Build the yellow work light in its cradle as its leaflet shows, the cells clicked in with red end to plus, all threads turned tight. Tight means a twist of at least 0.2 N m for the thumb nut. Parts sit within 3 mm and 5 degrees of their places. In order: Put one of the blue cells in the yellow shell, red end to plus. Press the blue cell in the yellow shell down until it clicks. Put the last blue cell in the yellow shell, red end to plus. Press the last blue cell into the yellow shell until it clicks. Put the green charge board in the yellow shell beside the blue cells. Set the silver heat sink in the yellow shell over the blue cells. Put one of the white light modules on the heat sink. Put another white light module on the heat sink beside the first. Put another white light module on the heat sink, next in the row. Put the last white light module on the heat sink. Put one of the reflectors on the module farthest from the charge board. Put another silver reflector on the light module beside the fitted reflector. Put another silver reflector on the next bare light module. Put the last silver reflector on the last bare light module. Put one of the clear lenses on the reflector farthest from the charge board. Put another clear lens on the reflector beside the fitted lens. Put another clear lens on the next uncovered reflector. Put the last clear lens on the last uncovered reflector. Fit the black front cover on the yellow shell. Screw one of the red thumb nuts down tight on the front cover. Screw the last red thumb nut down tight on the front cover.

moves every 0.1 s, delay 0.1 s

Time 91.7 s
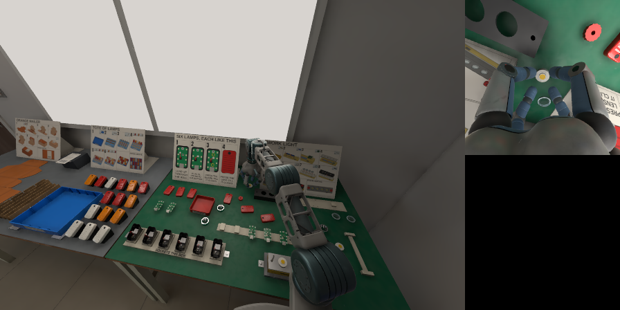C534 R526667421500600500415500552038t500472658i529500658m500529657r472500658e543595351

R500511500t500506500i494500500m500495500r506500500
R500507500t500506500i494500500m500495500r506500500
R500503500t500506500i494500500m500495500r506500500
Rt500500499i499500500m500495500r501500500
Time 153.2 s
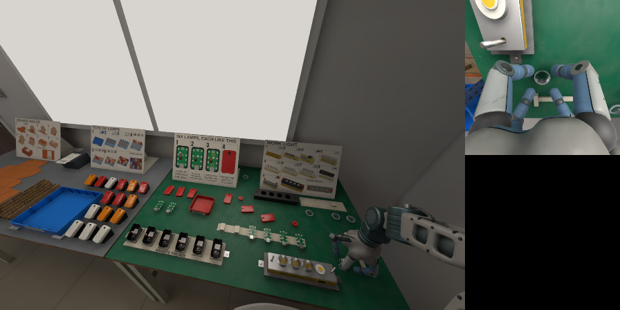C534 R610667316500600500582500557048t500467658i534500658m500534657r466500657e592555264

R500512499t500506500i495500500m500495500r505500500
R500508500t500506500i495500500r505500500
R500504500t500506500i495500500m500495500r505500500
Rt500506500i495500500m500495500r505500500
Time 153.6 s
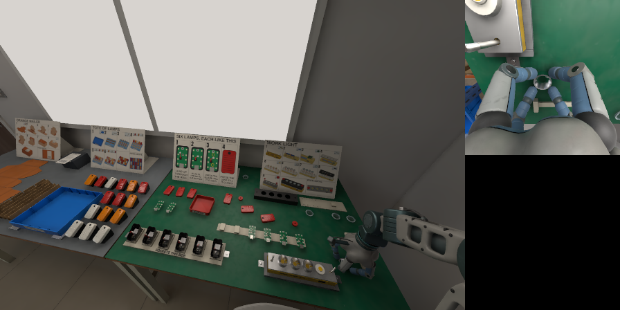C534 R610672316500600500582500557036t500474658i528500658m500529657r471500657e593556267

Rt500501500i495500500r505500500
Rt500502499i498500499m500499499r501500499
Rt500505497i494500497m500494497r505500497
Rt500507497i493500496m500493497r506500497
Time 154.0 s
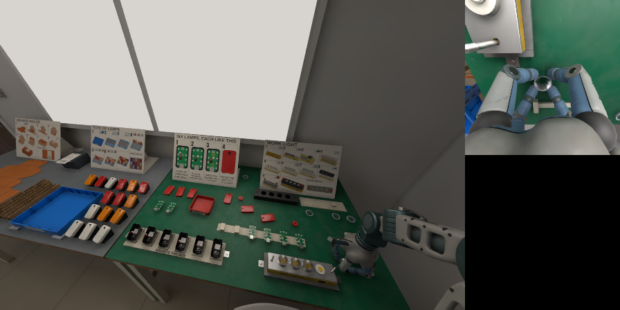C534 R610672316500600500582500557032t500476658i525500658m500527658r474500658e593556267

Rt500506498i493500497
hold
Rt500505498
hold
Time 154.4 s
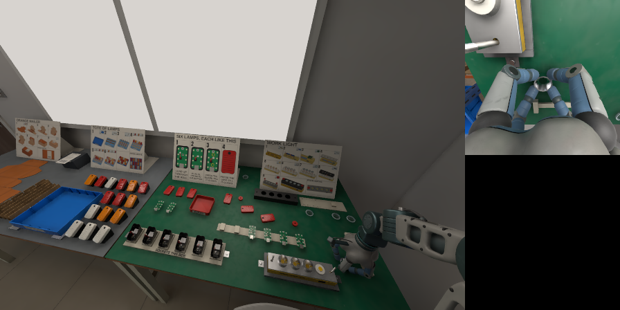C534 R610672316500600500582500557031t500477658i525500657m500527657r475500657e593557267

hold
R500498500
R500495500
R500491500
R500485500
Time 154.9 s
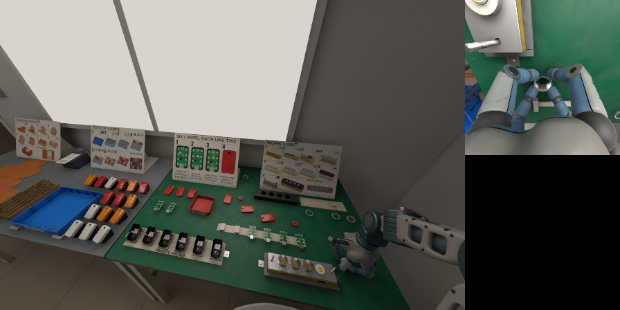C534 R610671316500600500582500557031t500477657i525500657m500527657r475500657e593556266

R500473501
R498461500
R492454498
R483455495
